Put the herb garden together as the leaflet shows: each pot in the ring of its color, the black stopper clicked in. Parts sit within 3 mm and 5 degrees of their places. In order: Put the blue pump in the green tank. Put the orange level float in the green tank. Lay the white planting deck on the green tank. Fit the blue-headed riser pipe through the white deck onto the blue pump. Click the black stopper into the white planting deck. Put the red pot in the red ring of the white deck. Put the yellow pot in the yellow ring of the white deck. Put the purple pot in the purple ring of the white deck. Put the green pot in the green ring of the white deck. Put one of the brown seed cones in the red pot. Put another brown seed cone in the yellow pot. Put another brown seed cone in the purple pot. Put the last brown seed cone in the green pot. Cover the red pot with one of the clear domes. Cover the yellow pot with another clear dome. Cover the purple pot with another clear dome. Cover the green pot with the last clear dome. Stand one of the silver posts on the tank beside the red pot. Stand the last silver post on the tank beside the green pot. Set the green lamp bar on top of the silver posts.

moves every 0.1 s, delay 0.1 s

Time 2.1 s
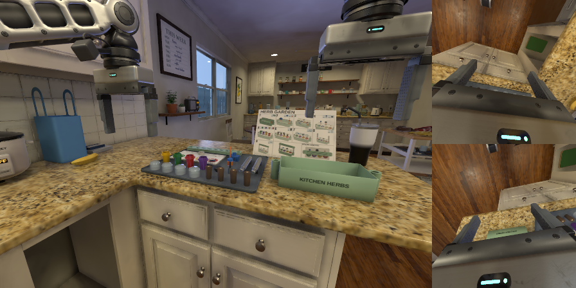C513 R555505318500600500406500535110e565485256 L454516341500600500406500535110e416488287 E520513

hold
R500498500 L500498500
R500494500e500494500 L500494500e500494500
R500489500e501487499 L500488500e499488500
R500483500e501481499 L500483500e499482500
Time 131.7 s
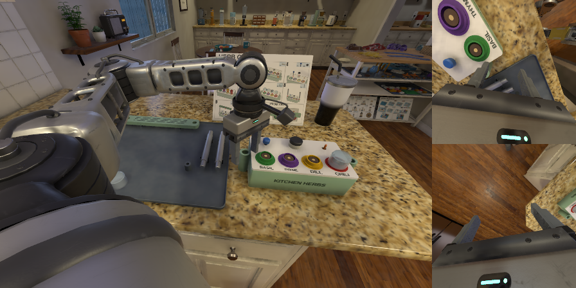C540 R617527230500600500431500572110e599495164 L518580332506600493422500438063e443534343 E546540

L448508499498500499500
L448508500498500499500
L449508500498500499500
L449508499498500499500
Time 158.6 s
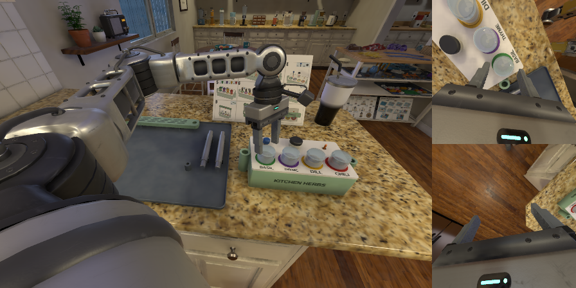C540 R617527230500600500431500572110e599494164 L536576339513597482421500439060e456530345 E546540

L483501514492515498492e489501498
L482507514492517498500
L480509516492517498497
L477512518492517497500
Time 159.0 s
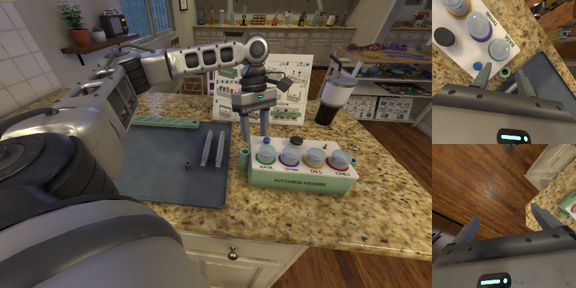C540 R617527230500600500431500572110e599494164 L528574346511595470410497456052e452530345 E546540

L476514519492517497496
L476514519492517498500
L477514518492517498497
L479514517492517498500
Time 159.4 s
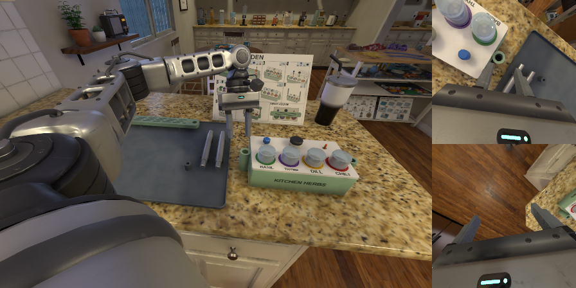C540 R617527230500600500431500572110e599494164 L518580354505589456402496480045e451534344 E546540

L481514515492517498497
L482515514493515498500
L483518513495513498500
L486522511497507499500
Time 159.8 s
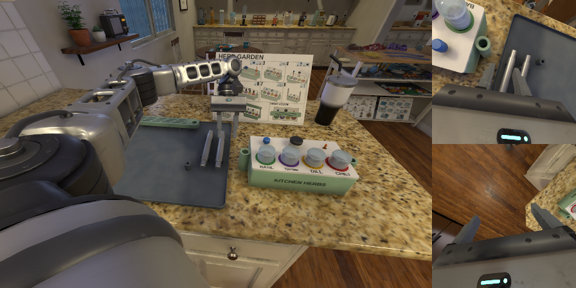C540 R617527230500600500431500572110e599494164 L509586361496583445400499505039e456537345 E546540

L491523509
L496515505
L499505501
hold
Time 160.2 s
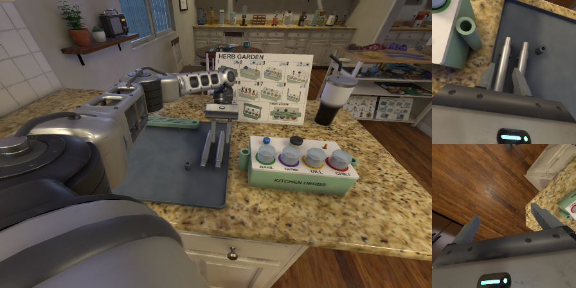C540 R617527230500600500431500572110e599494164 L505594365494582442401500511039e458540345 E546540

hold
L501510501500501500500e505501500
L501521501e506504499
L501525500501501500500
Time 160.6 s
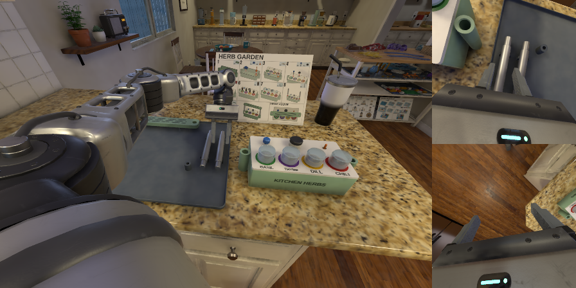C540 R617527230500600500431500572110e599494164 L505597365493582443401500512039e459541345 E546540

L500522500
L500513500
hold
hold
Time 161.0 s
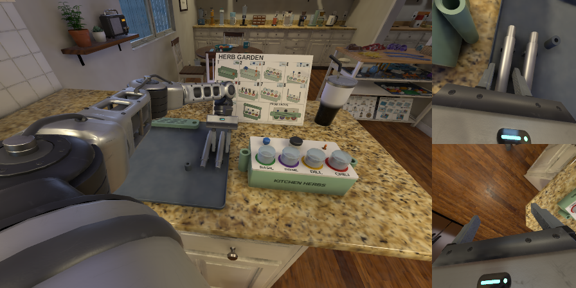C540 R617527230500600500431500572110e599494164 L505605365493582443401500513039e461544344 E546540

L499500500500500500472
hold
L500500500
hold
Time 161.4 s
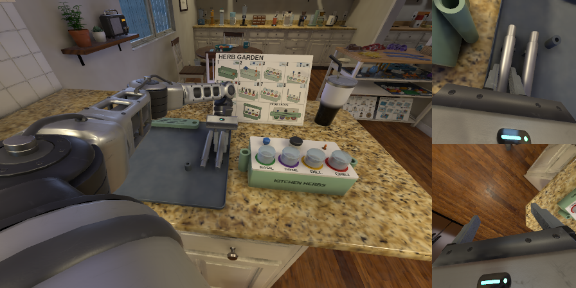C540 R617527230500600500431500572110e599494164 L505606365493582443401500513022e461544345 E546540

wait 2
L500486500
L501471500
L505458499
L510451497500500500500
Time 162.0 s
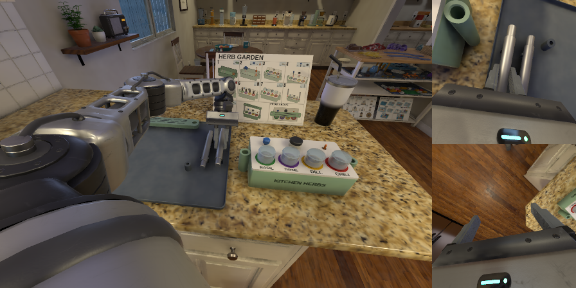C540 R617527230500600500431500572110e599494164 L505600365493582444401500513022e460542345 E546540

L516452495503500500500
L521459494507500499500
L525466494512500498500e500481501
L528470494517500498500
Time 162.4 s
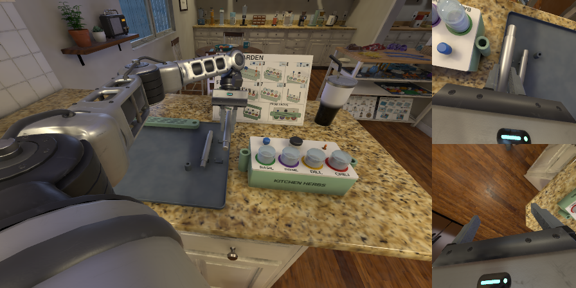C540 R617527230500600500431500572110e599494164 L512580363493585448401500513022e460535345 E546540

L532473493519500498500
L536476492518500498500
L540477491518500497500
L541477490519500497500
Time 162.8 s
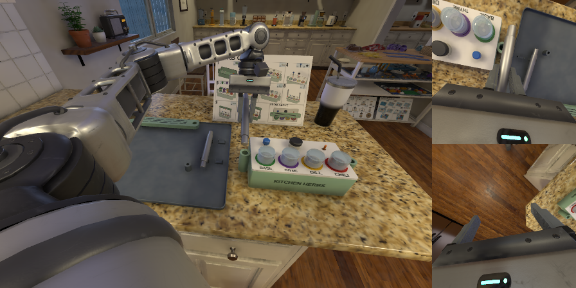C540 R617528230500600500431500572110e599494164 L525568360496596473401499513022e463528345 E546540

L542478490519500497500
L542481490519500498500e529481494
L543484490519500498500
L542484490519500497500
